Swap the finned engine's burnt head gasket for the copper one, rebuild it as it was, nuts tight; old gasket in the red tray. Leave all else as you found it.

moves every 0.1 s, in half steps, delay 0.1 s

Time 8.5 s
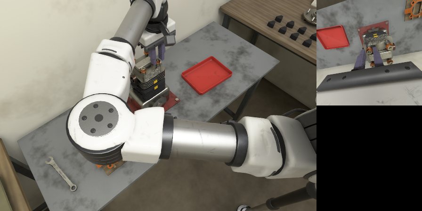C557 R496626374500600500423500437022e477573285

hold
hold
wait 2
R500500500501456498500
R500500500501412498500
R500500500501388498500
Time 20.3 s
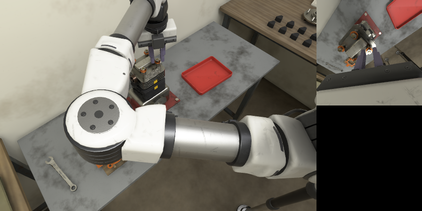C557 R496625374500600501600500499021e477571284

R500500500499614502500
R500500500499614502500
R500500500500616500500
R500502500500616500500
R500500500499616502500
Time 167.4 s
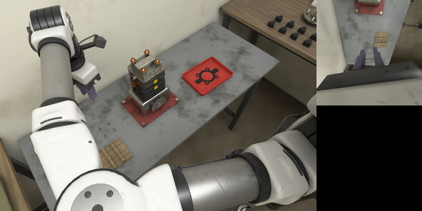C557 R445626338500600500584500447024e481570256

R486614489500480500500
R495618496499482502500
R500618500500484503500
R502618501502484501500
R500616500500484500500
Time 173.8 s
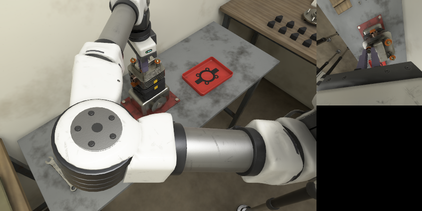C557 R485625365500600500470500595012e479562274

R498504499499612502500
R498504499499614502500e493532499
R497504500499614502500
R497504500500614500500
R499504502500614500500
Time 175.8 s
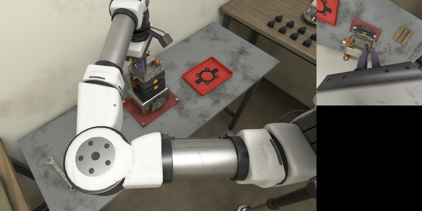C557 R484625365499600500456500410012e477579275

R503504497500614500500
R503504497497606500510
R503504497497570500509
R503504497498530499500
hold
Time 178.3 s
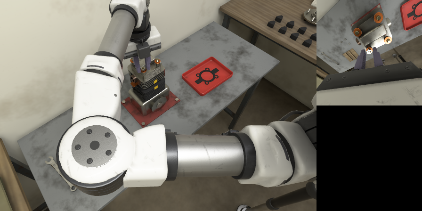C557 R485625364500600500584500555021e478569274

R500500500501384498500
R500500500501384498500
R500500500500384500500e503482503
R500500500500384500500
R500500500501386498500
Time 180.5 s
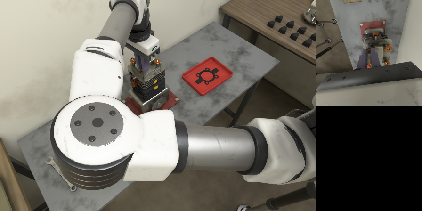C557 R485625365500600500433500574012e480559274

R500502500499614502500
R500502500499616502500e493530499
R500502500499616502500
R500502500500616500500
R500502500500616500500
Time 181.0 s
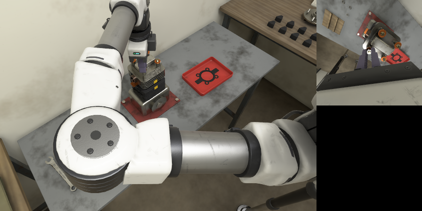C557 R485625365500600500516500599012e479565274

R500502500500616500500
R500502500499616502500
R500502500500616503500
R500502500502616501500
R500502500500614500500
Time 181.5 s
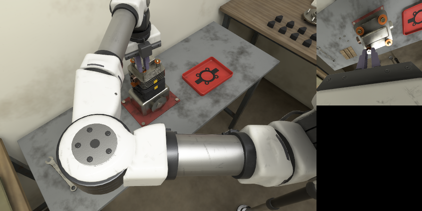C557 R485625365500600500596500529012e478570274

R500502500500614500500
R500502500499616502500
R500502500499616502500e497520503
R500502500499616502500
R500502500500616500500
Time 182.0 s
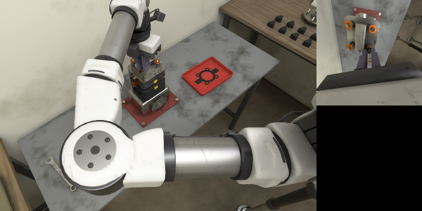C557 R485625365500600500576500435012e477575275

R500502500500616500500
R500502500499616502500
R500502500499616502500
R500502500499614502500
R500502500500614500500
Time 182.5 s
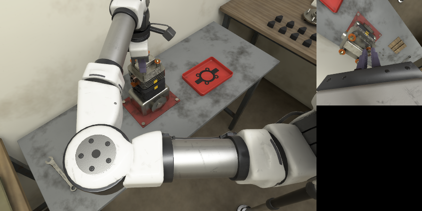C557 R485625365500600500486500401012e477578275

R501502498500616500500
R501502498499616502500
R501502498499616502500
R501502498499608502510
R501502498500570500509
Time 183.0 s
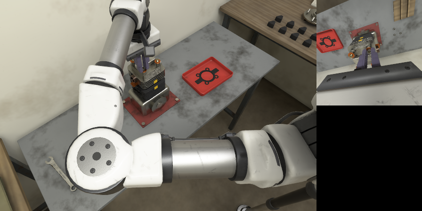C557 R485626365500600500409500458012e477580275

R501502498500530500500
hold
R500500500500492500500
R499500502500454500500e500500500
R499500502500414500500
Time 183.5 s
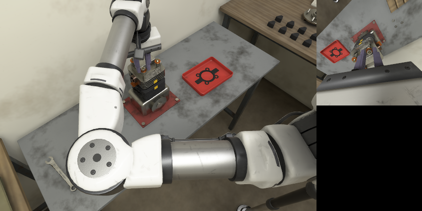C557 R485626365500600500406500466021e477580275

R500500500500390500500
R500498500500384500500
R500500500501384498500e500496500
R500500500501384498500
R500500500501384498500
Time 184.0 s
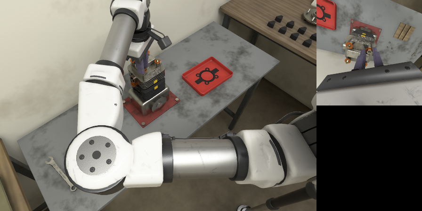C557 R485626365500600500473500404021e477578275

R498500499501384498500
R500500500501384498500
R500500500500384497500
R500500500500386497500
R500500500500386500500
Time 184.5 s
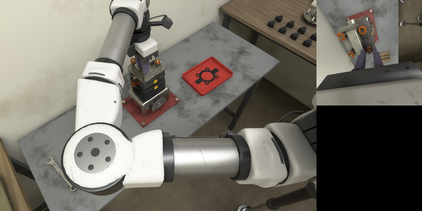C557 R485626365500600500574500433021e477575275

R500500500500384500500e501490498
R500500500500384500500
R500500500501384498500
R500500500501384498500
R500500500501384498500
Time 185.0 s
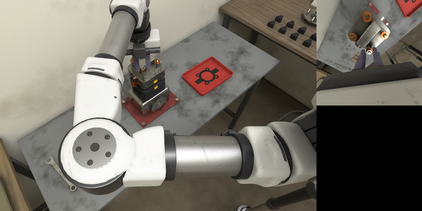C557 R485626365500600500596500527021e478571274

R500500500500386500500
R500500500500386500500
R502500501501384498500e503486500
R500498500501384498500
R500500500501384498500
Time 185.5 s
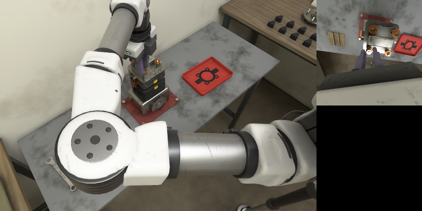C557 R485626365500600500528500596021e478567274

R500500500500386500500
R500500500500384500500
R500500500501384498500
R500500500501392498479e504482501
R500500500501430498500
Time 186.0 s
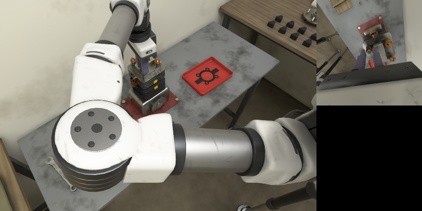C557 R485626364500600500435500576021e480561274

R500498500500472500500
R500500500
hold
R500500500500500500500
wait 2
R500500500500544500500
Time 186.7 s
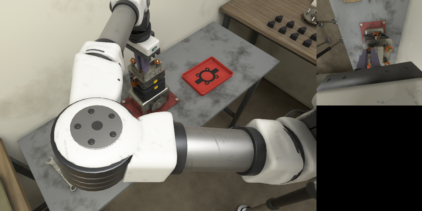C557 R485626365500600500426500567012e480560274

R500500500500590500500
R500500500499614502500
R500500500499614502500
R500500500499616502500
R500500500499616502500e494526501
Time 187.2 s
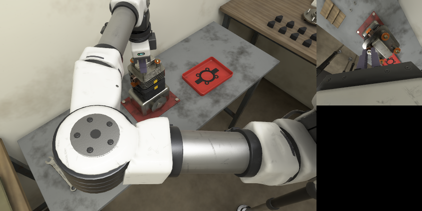C557 R485626365500600500506500600012e479565274

R500500500499616502500
R500500500499616502500
R500500500500616500500
R500500500500614500500
R500500500500614500500
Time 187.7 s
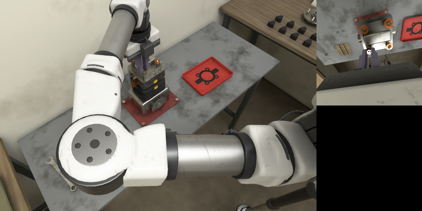C557 R485626365500600500588500548012e478570274

R500500500499616502500
R500500500499616502500
R500500500502616501500
R500500500502616501500
R500500500500616500500e497520503
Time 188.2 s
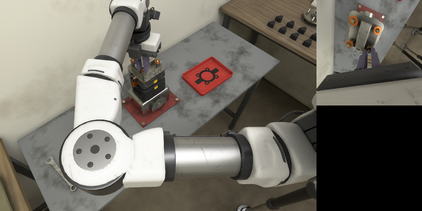C557 R485626365500600500587500451012e477574274

R500500500499614502500
R500500500499614502500
R500500500500616503500
R500500500500616500500
R500500500500616500500
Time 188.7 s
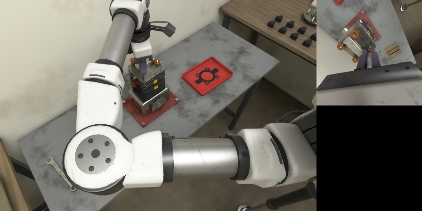C557 R485626365500600500516500401012e477577275

R500500500500616500500
R500500500500616503500
R500500500500614503500
R500500500499614502500e499516502
R500500500499608502510
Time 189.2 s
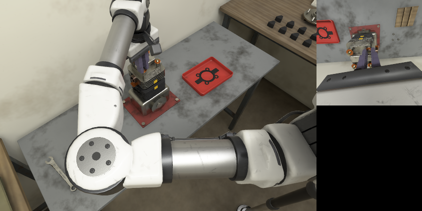C557 R485626365500600500425500433012e477579275

R500500500500572500509
R500500500500530500500
hold
R500500500500492500500
R500500500500458500500
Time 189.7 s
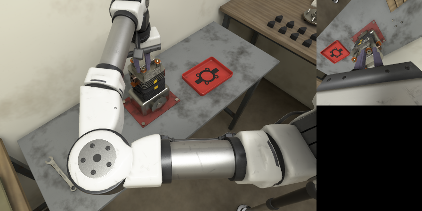C557 R485626365500600500405500468021e477581275

R501500498500418500500
R501500498500396500500
R500500500501392498500
R499500502501390498500
R500500500501390498500
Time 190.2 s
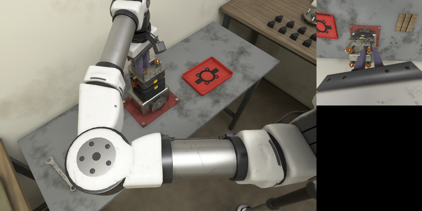C557 R485626365500600500450500413021e477579275

R500500500498390499500
R500500500498392499500e500496500
R500500500501392498500
R500500500501390498500
R500500500500390500500
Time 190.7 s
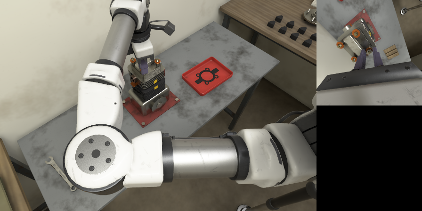C557 R485626365500600500542500409021e477577275

R500500500500392500500
R500500500500392500500
R500500500501390498500
R500500500501390498500
R500500500501390498500e501492498
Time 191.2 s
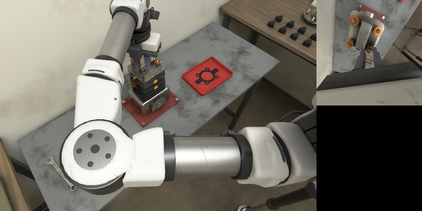C557 R485626365500600500598500482021e477574275

R500500500500392500500
R500500500500392500500
R500500500500392500500
R500498500501390498500
R500500500501390498500
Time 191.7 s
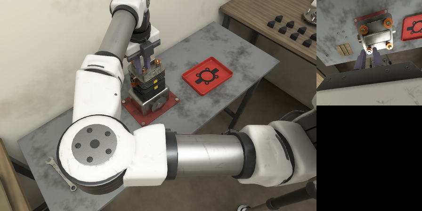C557 R485626365500600500572500569021e478570274

R500500500501398498479
R500500500500434500500
R500500500500472500500
hold
hold
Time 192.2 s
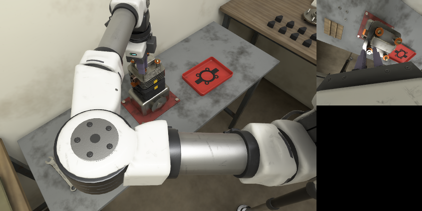C557 R485626365500600500521500598013e479566274

hold
R500500500500508500500
R500500500500546500500e497514500
R500500500500588500500
R500500500499612502500
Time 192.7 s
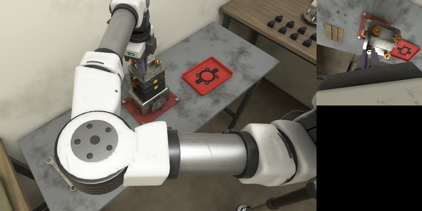C557 R485626365500600500540500591012e478567274

R500500500499616502500
R500500500499618502500
R500500500500618500500
R500500500500618500500
R500500500500616500500e497522500
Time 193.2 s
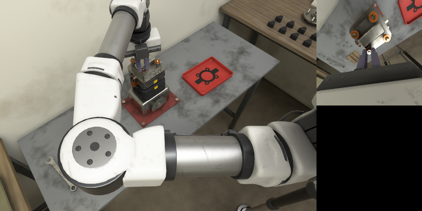C557 R485626365500600500600500503012e477572274

R500500500499616502500
R500500500499618502500
R500500500500618500500
R500500500500618500500
R500500500502618501500
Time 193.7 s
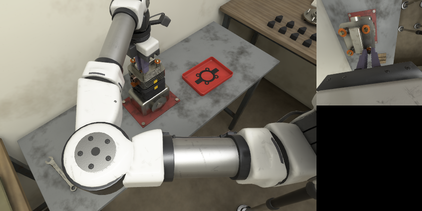C557 R485626365500600500555500417012e477576275

R500500500502618501500
R500500500500618500500
R500500500499614502500
R500500500499594502500
R500500500499570502500
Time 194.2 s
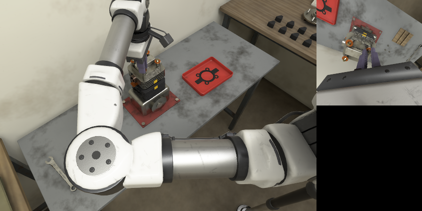C557 R485626365500600500463500407012e477579275

R500500500500538500500
R500500500500516500500
hold
hold
R500500500500500500510
hold
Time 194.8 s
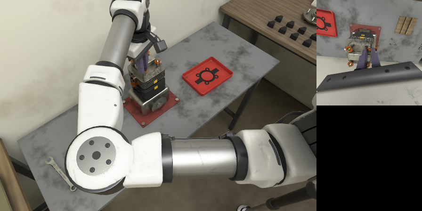C557 R485626365500600500448500415012e477579275

hold
hold
R500496500
R498476499
R494456495500496500500
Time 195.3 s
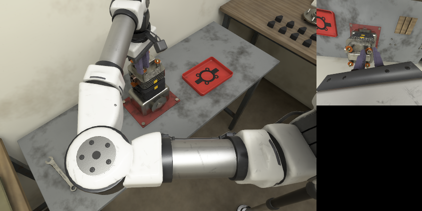C557 R485625365500600500448500415022e477578275

R466454478500478500500e507454472
R434470457500460500503e511454452
R410486443500446500500
R404498438501440498500
R403512439500434500500
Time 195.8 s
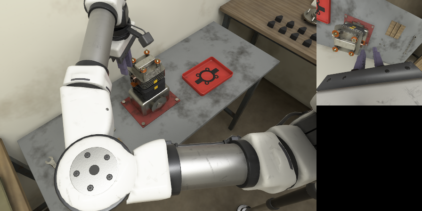C557 R469618354500600500480500402025e479571265

R408528441500430500500
R422556450500424500500
R439582461500422500500
R464602478500426500500
R480610489499432502500
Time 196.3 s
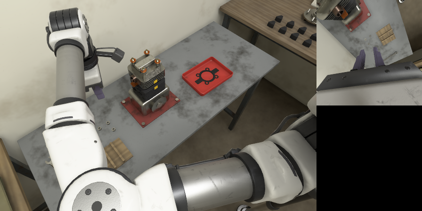C557 R451633343501600500543500410025e480577257

R495614496499436502500
R498616499502438501500
R500616500502440501500e500564503
R498614499500440500500e503566503
R500608500500444500500
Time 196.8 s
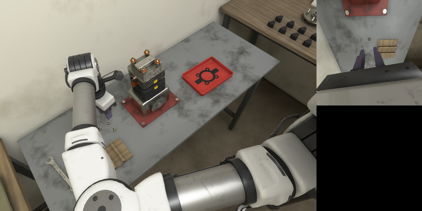C557 R451660343500600500581500441025e480589257

R500598500502448501500
R500574500502462501500
R500546500500476500500
R499520502500488500500
hold
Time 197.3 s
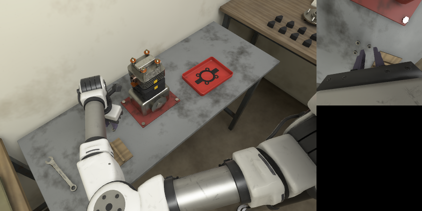C557 R451679343500600500596500472025e481600259

R500500500
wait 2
R500514500500502500500
R500526500500504500500
R501530498500504500500
R500524500
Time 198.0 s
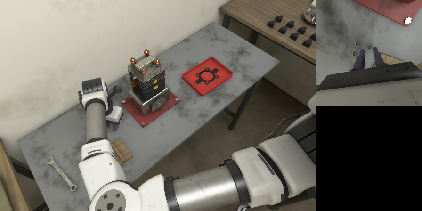C557 R451682343500600500596500471025e481602260

R500520500
R500518500
hold
R500504500
hold
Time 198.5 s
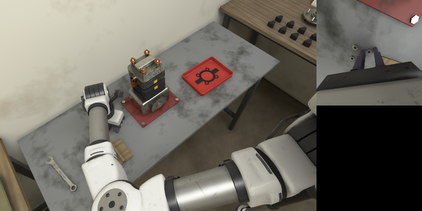C557 R451687343500600500596500470025e481604260

R500500500500500500475
hold
hold
hold
hold
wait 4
